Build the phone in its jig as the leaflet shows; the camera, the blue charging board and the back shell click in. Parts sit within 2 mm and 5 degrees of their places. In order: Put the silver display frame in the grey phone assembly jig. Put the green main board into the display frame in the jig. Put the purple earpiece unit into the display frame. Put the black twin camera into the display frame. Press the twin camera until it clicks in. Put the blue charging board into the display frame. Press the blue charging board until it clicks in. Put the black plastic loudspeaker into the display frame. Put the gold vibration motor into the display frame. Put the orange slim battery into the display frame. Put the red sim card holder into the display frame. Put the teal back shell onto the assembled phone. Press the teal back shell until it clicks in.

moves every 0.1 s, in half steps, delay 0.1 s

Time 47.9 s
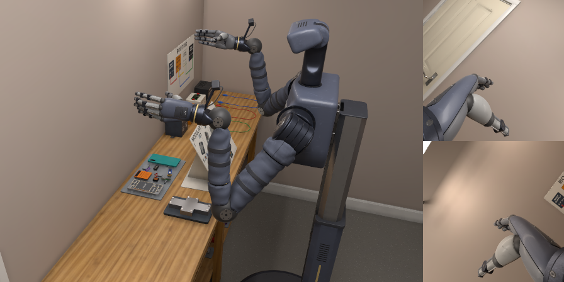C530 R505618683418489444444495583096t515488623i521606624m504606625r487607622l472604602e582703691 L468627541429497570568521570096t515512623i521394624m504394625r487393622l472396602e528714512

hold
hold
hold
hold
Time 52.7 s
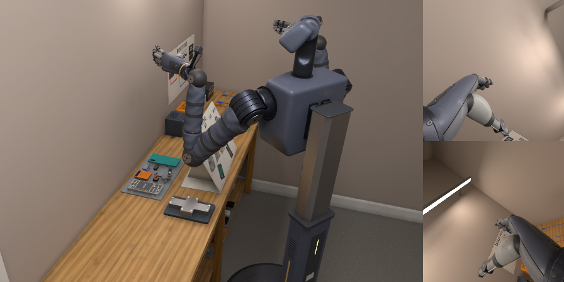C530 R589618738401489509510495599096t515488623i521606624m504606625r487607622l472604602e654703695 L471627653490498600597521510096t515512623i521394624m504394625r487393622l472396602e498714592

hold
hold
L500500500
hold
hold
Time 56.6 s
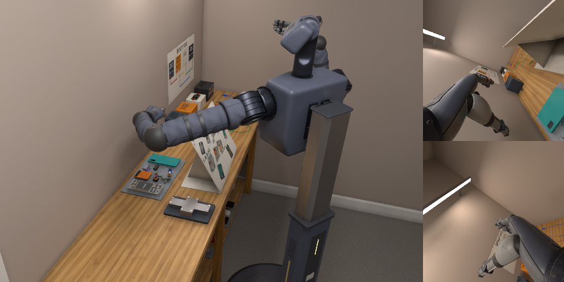C530 R589618738401489509510495599096t515488623i521606624m504606625r487607622l472604602e654703695 L448721660480580557444539427096t515512623i524395624m506394625r490460567l479461560e469668545

L486524468488502503500
L497508488
L500500498498500500500
L500498502
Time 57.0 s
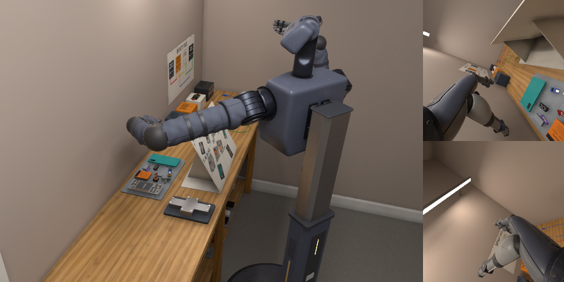C530 R589618738401489509510495599096t515488623i521606624m504606625r487607622l472604602e654703695 L446726653479583552442532425096t515512623i524395624m506394625r490460567l479461560e469667544

hold
L500504498t500495501i500508501m500505500
L493514487493496498500
L485528473486492493500m500505500
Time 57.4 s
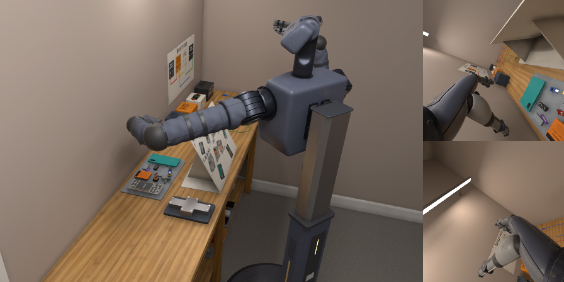C530 R589618738401489509510495599096t515488623i521606624m504606625r487607622l472604602e654703695 L446726653479584551442531425096t515510624i524399625m506396625r490460567l479461560e469667544

L478542460479488491500t500495500m500505500
L472554451477486489500t500493501i500503500m500503500r500499499l500500499
L466560446474484488500t500482502i499508501m500508500r500500497l500500498
L466566442472484484500t500499500i500499500m500501500r500500499l500499500
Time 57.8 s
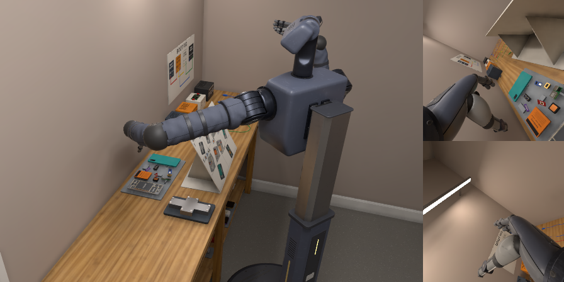C530 R589618738401489509510495599096t515488623i521606624m504606625r487607622l472604602e654703695 L441736643481592535452523416085t515503624i524404625m506402625r490460566l479461559e469666544

L465568441471484482500t500504500i500497500l500500501
L466570442471482482500r500500501l500500501e493508524
L470576452473482482500t500504499e492520537
L475580465477484481500
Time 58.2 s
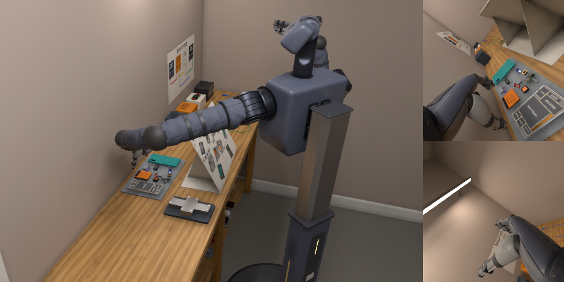C530 R589618738401489509510495599096t515488623i521606624m504606625r487607622l472604602e654703695 L433752630491599513465509407086t515504625i524403626m506403625r490460566l479461560e468669549

L487578479482488484500
L494566491487492491500
L498550499493496496500
L500534498
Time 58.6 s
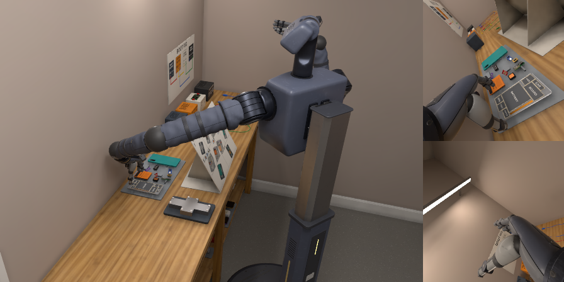C530 R589618738401489509510495599096t515488623i521606624m504606625r487607622l472604602e654703695 L431767626501600501473502404086t515504624i524403626m506403625r490460566l478461560e469678558

L500516500
hold
hold
hold
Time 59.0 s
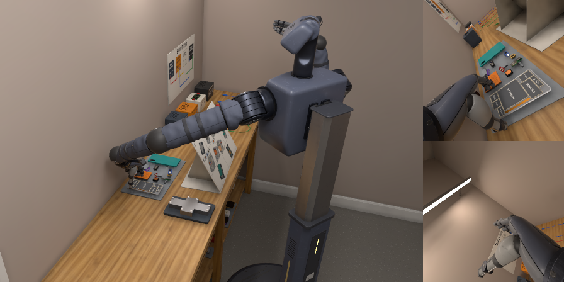C530 R589618738401489509510495599096t515488623i521606624m504606625r487607622l472604602e654703695 L431770626501600501473501404086t515504624i524403626m506403625r490460566l478461560e469679559

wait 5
L500508502499500502500t500496501m500501500
L503516503497500503500t500489501i500504500m500505500r500499499l500500499
L503522503496500501500t500496501i500501500m500502500r500499500l501500500
L501524504496500501500t500489501i500505501m500506500r500500499l501500498
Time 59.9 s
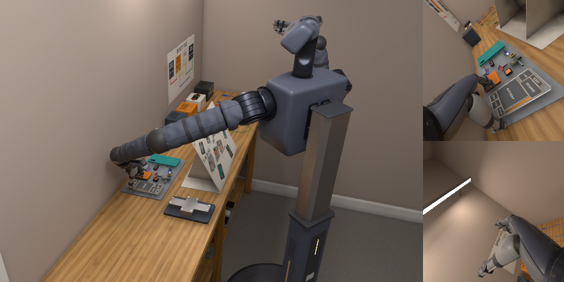C530 R589618738401489509510495599096t515488623i521606624m504606625r487607622l472604602e654703695 L431773626500600499473499404078t515498625i524405626m506405625r490460565l478461559e469680561

L501522504t500505499i500499500m500499500r500500501l500500501
L500518500
L502512500t500508499l500500501
L500508500
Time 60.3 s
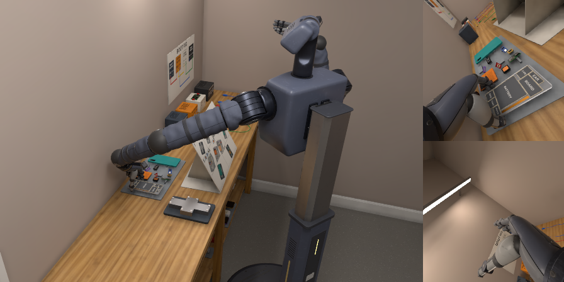C530 R589618738401489509510495599096t515488623i521606624m504606625r487607622l472604602e654703695 L431777627499600498473498404079t515499625i524405626m506406625r490460566l478461560e470683564

hold
L500504500498500500500
hold
hold
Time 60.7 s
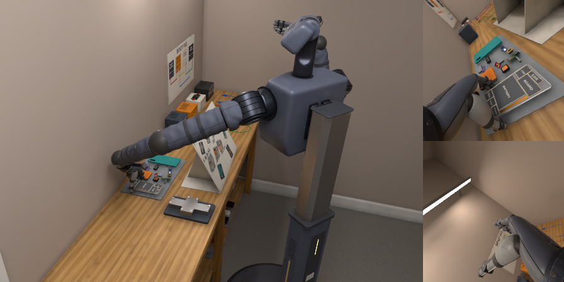C530 R590618738401489509510495599096t515488623i521606624m504606625r487607622l472604602e654703695 L431777627499600498473498404083t515502624i524405626m506405625r490460566l479461560e470683564

Lm501499501
hold
L500502498500500500500m501499501
L500498498504500499500m500500501
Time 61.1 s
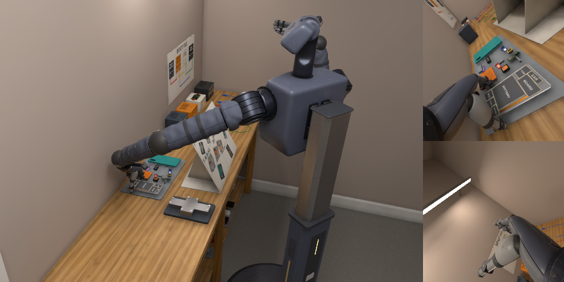C530 R589618738401489509510495599096t515488623i521606624m504606625r487607622l472604602e654703695 L431777627499600498473498404083t515502624i524405626m507405625r490460566l479461560e470683564

L500496498506500499500t500495500i500504500m500505500
Lm500504500
Lm500504500
Lt500496500i500503500m500505500
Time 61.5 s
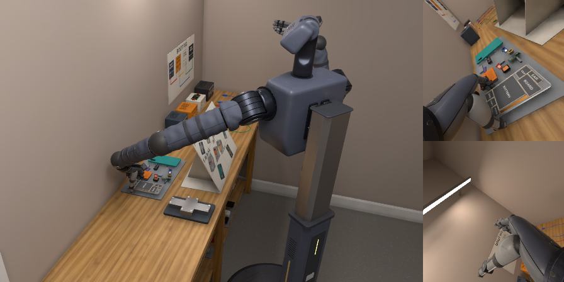C530 R589618738401489509510495599096t515488623i521606624m504606625r487607622l472604602e654703695 L431777627500600501474501404075t515498625i524408626m507408626r490460566l479461560e471683563

Lt500496500i500504500
Lt500496500m500505500
Lt500499500i500499500m500500499
Lt500492500i500502500m500503499r500500499l500500499
Lt500484500i500506500m500507499r500500497l501500497
Lt500480499i499509500m499510499
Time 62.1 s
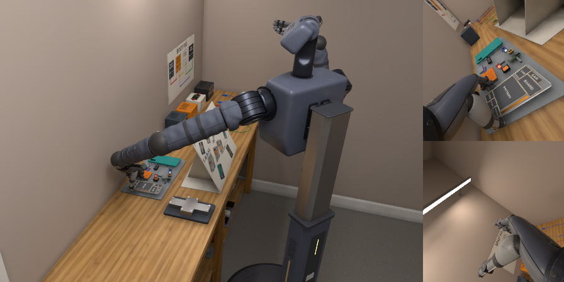C530 R589618738401489509510495599096t515488623i521606624m504606625r487607622l472604602e654703695 L431777627500600501474501404070t515495624i524410626m507410625r490460565l479461559e471683563

Lr500500497
Lt501480499i499510500m499512499r500500497l501500497
hold
Lr500500497
Lm500511499r500500497l500500498
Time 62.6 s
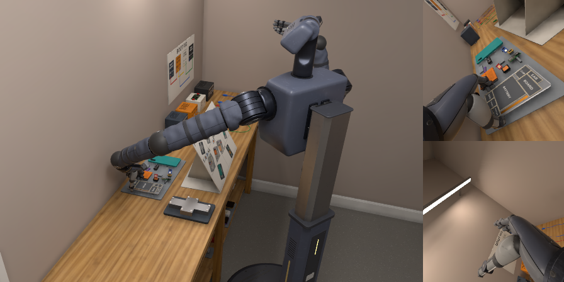C530 R589618738401489509510495599096t515488623i521606624m504606625r487607622l472604602e654703695 L431777627500600501474501404069t515495624i523411625m506411625r490460561l480461555e471683563

L500488500
L502468500
L507450496498504500500r499499498l500499498
L519442491498512500500
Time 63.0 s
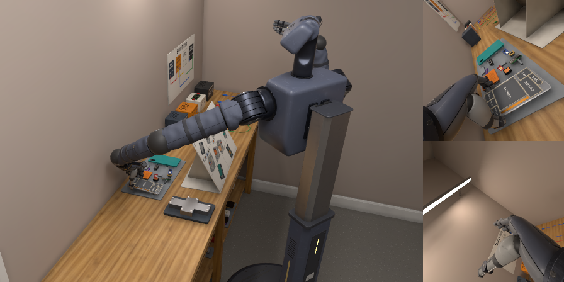C530 R589618738401489509510495599096t515488623i521606624m504606625r487607622l472604602e654703695 L432771626499600501472500404069t515495624i523411625m506411625r490460558l479461553e469679559

L532450486496524501500
L541468484496532501500
L547484480494536501500t500480499r500499499l500499499
L549490480494536501500
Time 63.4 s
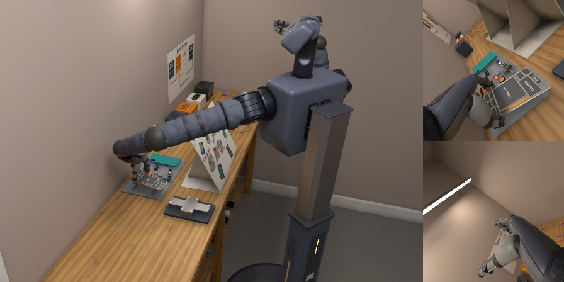C530 R589618738401489509510495599096t515488623i521606624m504606625r487607622l472604602e654703695 L440763623498600498453497412069t515495624i523411625m506411625r490459557l479460551e468672553

L549492480496536501500
L548494478496538501500
L548494476494538501500r500498499l500499500
L548494478494536499500
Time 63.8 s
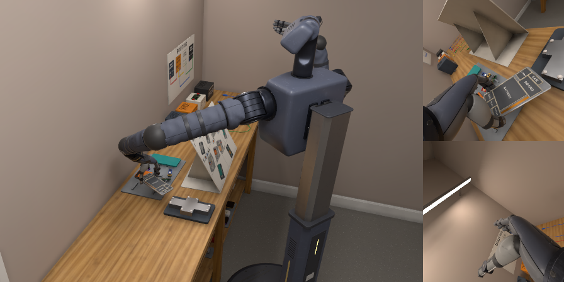C530 R589618738401489509510495599096t515488623i521606624m504606625r487607622l472604602e654703695 L450762618495600495430493428069t515495624i523411625m506411625r490458556l478459551e468670550

L546496479494536499500
L546498479496536501500
L546498477496538501500
L546498477496538499500
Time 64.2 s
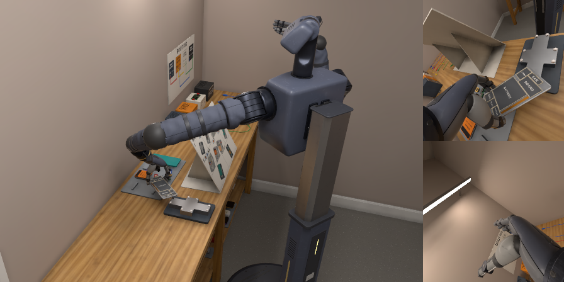C530 R589618738401489509510495599096t515488623i521606624m504606625r487607622l472604602e654703695 L460762613493600494414490450069t515495624i523411625m506411625r490457556l478458551e468668548

L546498477496536499500
L544498477496536501500
L543498475496536501500
L543498475498538500500
